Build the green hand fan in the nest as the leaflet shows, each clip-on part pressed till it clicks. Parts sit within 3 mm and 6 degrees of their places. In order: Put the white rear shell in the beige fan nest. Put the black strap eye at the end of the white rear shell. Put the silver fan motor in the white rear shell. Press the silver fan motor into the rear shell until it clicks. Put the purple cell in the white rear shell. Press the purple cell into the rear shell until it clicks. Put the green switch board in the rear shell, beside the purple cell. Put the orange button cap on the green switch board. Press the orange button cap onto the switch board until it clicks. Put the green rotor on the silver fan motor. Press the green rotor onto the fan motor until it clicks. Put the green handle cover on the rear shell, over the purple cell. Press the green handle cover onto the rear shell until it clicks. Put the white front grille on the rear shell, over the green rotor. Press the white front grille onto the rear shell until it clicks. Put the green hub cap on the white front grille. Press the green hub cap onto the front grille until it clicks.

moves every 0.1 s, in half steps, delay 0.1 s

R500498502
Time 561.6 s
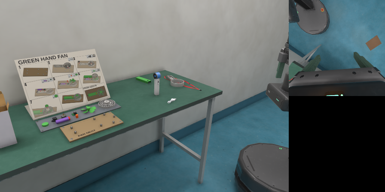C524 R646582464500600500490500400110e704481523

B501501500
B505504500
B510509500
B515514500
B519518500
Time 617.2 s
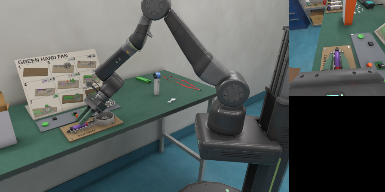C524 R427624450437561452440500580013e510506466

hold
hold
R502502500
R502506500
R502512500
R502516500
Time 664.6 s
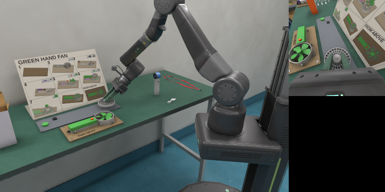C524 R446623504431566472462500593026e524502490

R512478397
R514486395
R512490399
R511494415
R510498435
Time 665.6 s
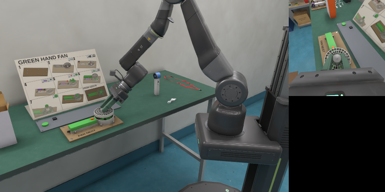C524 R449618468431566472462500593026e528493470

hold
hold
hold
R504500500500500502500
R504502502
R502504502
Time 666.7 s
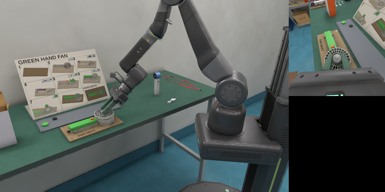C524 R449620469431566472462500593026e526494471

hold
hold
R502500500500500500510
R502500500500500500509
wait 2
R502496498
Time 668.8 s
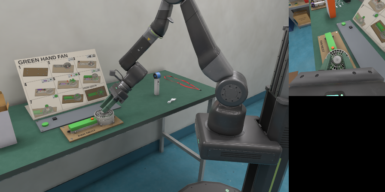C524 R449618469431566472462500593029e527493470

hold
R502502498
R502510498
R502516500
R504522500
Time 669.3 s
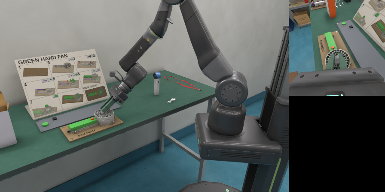C524 R449619469430566472462500593013e527494471

R504530498
R502536498
R502538498
hold
hold
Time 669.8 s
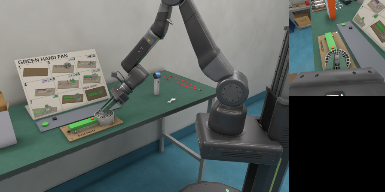C524 R450619469428563471462500593013e525495473

R500540498
hold
R500530496
R498512496
R484498493504500492529
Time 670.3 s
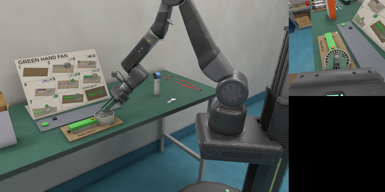C524 R450619469429564471462500593013e526495473

R463486490
R441482487500500498500
R423492486500500502500
R411504485
R407506483500500502500
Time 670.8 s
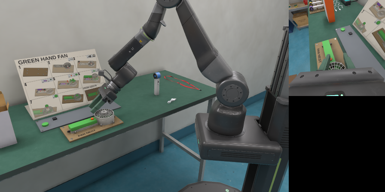C524 R434617466430565471462500593042e522496468

R405504481498500504500
R407504483
R407506483
R407506483500500504500
R407508483
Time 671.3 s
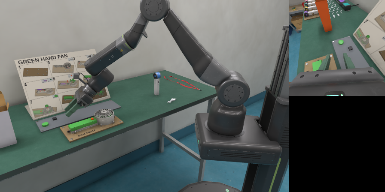C524 R407619462429564471462500592042e508507463

R409512485498502504500
R419512487
R435512490
R457508492500500504500
R484506497
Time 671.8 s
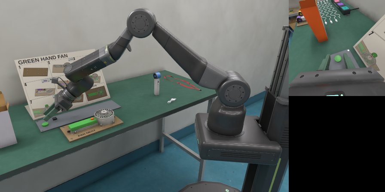C524 R385623458428562470462500593042e496521459

R500502500
hold
R502500500
hold
hold
hold
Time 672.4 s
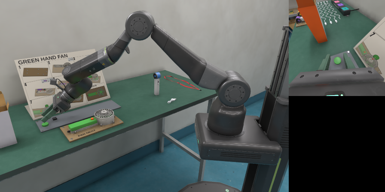C524 R384624458427562471462500593042e495523459

R500508500
R500518500
R500524500
R500524500
R502520500
R502514500
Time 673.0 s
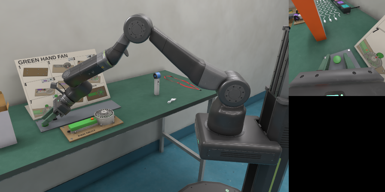C524 R384629458427562471462500593042e493526460

R502506500
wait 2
R502498500500500500460
R502498500500500500460
R502498500500500500460
hold
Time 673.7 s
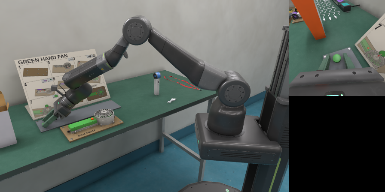C524 R384631458427562471462500593042e492528460

R502498498500500500473
hold
R502498500
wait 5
R512480501
R528462504
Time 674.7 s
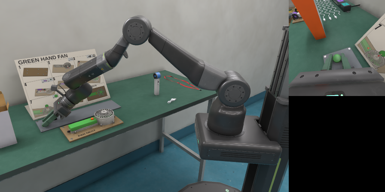C524 R384631458427562471462500593027e492528460

R553450509
R575450512
R593462517
R603476518
R607486518
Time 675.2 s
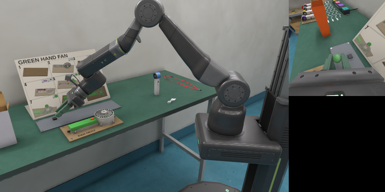C524 R403619461427561471463499593027e504512462

R609490518
R609492518
R609492518
R607492518
R603492516
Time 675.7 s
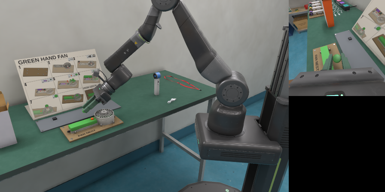C524 R432616466427561471463499593027e519499468

R589494515
R567496510
R536500506
R512504501
hold
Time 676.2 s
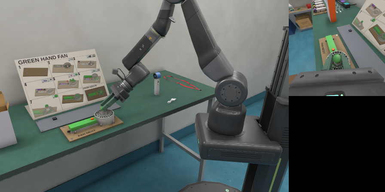C524 R450615469427561471462500593027e529493472

hold
hold
R502500500
R502502500
R502506498
R502508498
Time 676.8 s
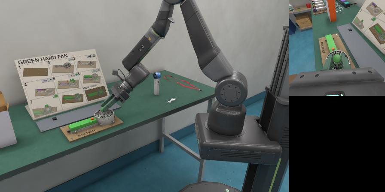C524 R450617469427562471462500593027e528494473

R502508500
R502508500
hold
hold
R502500498500500498510
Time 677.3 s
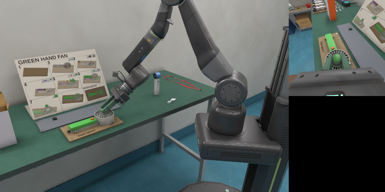C524 R450618469427561471462500593027e526495474

hold
hold
hold
hold
hold
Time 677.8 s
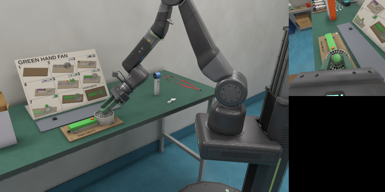C524 R450619469427562470462500593037e526495473

hold
R502494500
R502488500
R502484498
R502484498
hold
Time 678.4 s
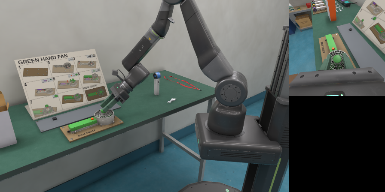C524 R450616469427562470462500593037e528493472

hold
hold
R502498500500500500463
hold
hold
hold
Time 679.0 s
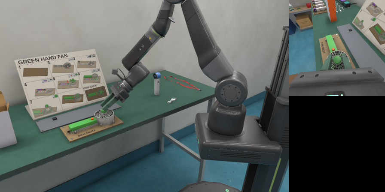C524 R450616469427562470462500593009e529493472

hold
hold
R502502500
R502508500
R500516498
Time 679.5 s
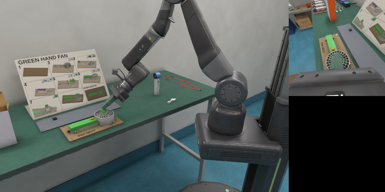C524 R450616469427562470462500593000e528493472

R502522498
R502530500
R502536498
R502538496
hold
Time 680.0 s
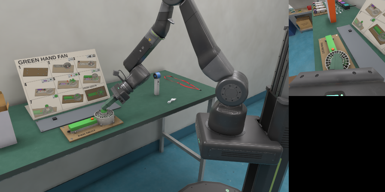C524 R450617469425559470462499593000e526495474

R502540498
hold
hold
R502520496
R502500496503500490540
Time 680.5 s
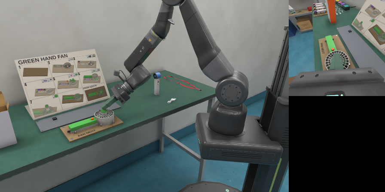C524 R450617469425559470462500593000e526495475

R502472498504500494540
R508442500502500496540
R520424503500500498540
R527420508500500500540
R529418512
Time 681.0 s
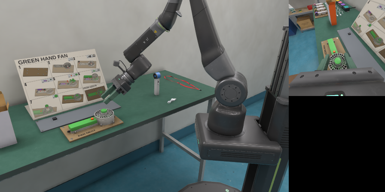C524 R452604470427562470462500593058e537488468

R529420512
R527432508
R520450507
R510474503
R504492500
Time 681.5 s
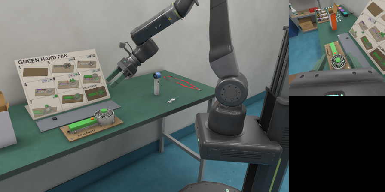C524 R459586473427562470462500593070e556479461

hold
R500500498
hold
hold
hold
R500500500
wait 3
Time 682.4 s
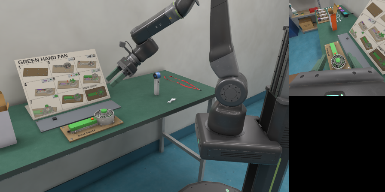C524 R459586473427562470462500593070e556479461

hold
hold
hold
hold
hold
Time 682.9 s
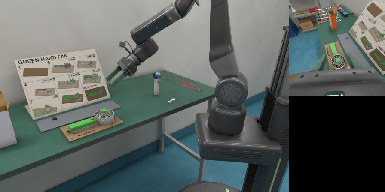C524 R459586473427562470462500593070e556479461

hold
hold
hold
hold
hold
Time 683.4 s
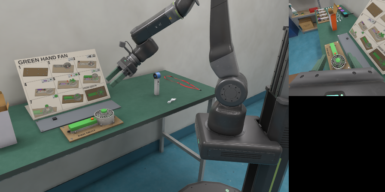C524 R459586473427562470462500593070e556479461

done
